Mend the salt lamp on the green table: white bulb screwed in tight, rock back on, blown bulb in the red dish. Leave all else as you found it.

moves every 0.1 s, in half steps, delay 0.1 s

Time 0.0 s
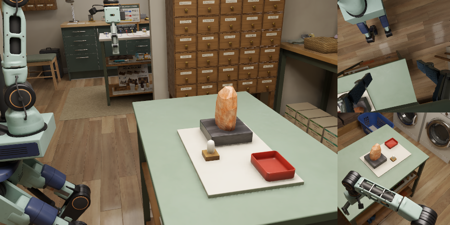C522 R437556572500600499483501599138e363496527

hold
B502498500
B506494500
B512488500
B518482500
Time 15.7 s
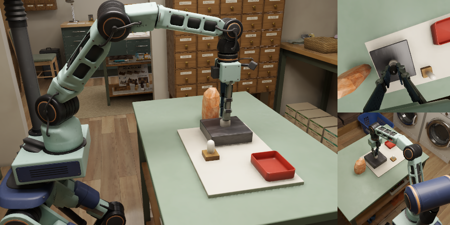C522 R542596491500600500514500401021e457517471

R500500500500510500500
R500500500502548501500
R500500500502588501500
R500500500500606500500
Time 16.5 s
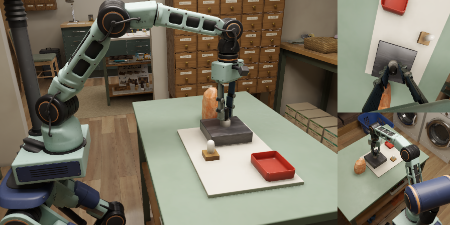C522 R542596491500600500419500442032e457515476

R500500500498610501500
R501500502501610502500
R500500500501610502500
R499500498498610501500
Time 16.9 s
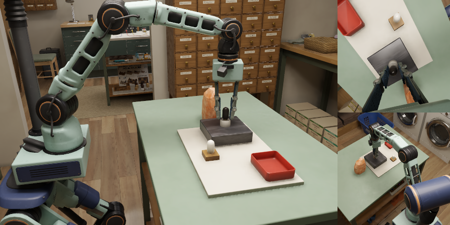C522 R542596491500600500402500521032e456514481

R500500500498610501500
R501500502500612500500
R500500500500610500500
R500500500501610502500
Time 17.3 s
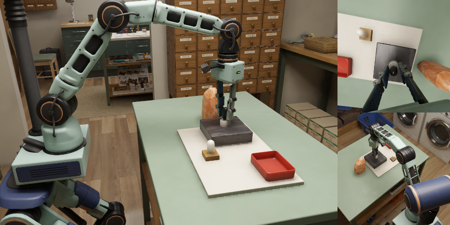C522 R542596491500600500450500587032e456514485

R500500500501610502500
R500500500500608500500
R500500500500610500500
R500500500500612500500
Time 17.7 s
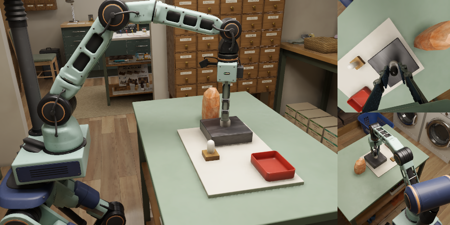C522 R542596491500600500530500595032e456514489

R500502500501612502500
R500500500501608502500
R502500499498612501500
R500500500498610501500
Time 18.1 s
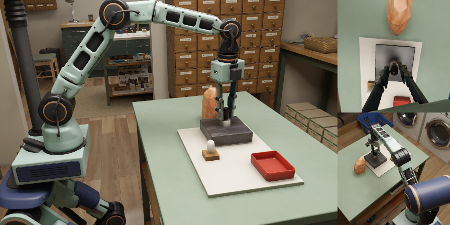C522 R542596491500600500591500541032e456514494

R500500500500612500500
R499500498500612500500
R500500500500612500500
R501500502500610500500
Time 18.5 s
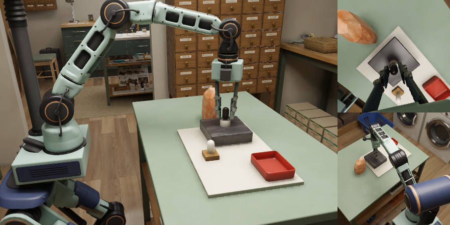C522 R542596491500600500592500460032e456515498

R500500500500610500500
R500500500500612500500
R500500500501608502500
R500500500501584502500
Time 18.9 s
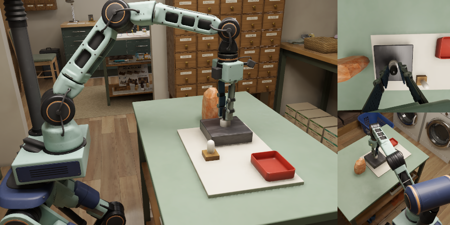C522 R542596491500600500532500405032e456516503

R500502500498562501500
R500500500498544501482e502512529
R500500500500524500500
R500500500500508500500e501506516
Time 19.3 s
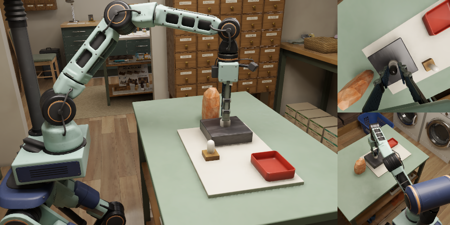C522 R542596491500600500489500401027e457518507

hold
R500500500500486500500
R499500498500444500491
R500500500500406500500
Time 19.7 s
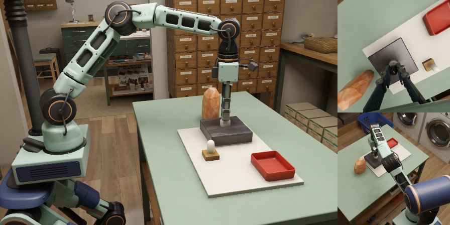C522 R542596491500600500497500400021e457518509

R500500500500392500500
R500500500500392500500
R500500500502388499500
R500500500502390499500
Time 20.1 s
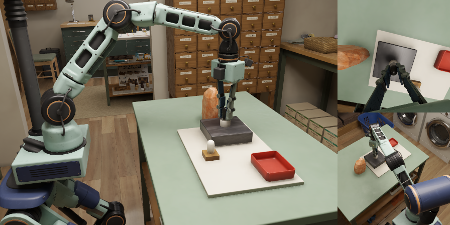C522 R542596491500600500570500429021e457517504

R498500501500390500500
R498500501500392500500
R498500501502390499500
R498500501502390499500
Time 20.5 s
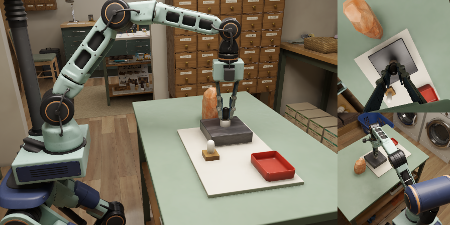C522 R542596490500600500600500503021e456515500

R498500501500386500500
R496500501500390500500
R496500501502392499500
R496500501502392501500
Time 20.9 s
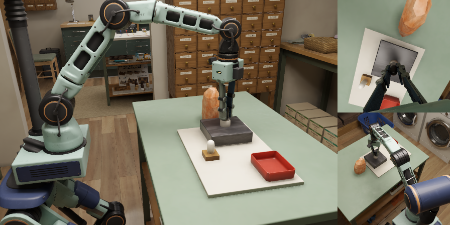C522 R543596491500600499564500577021e456514495

R496500501501388502500
R496500501500388500500
R496500499502388499500
R496500499501390502500
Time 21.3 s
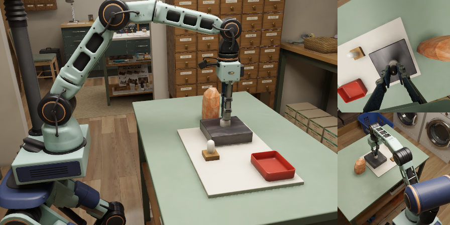C522 R543596491501600500486501599021e456514491

R496500499501388502500
R496500499501390502500
R496500499500390500500
R496500499500388500500
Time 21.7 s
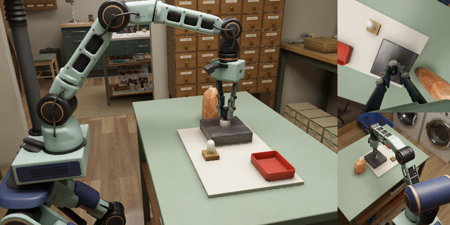C522 R543596491500600500417501556021e456514486

R498500499500388500500
R498500499500392500500
R498500499500390500500
R498500499500390500500
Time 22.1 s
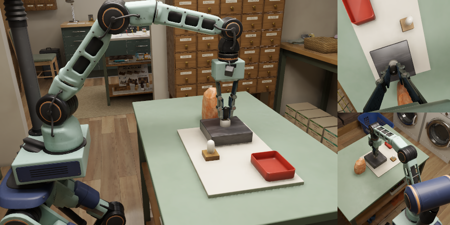C522 R542596491500600500403500476021e456514482

R498500499500390500500
R498500499502388499500
R498500499502388499500
R498502499501400498500
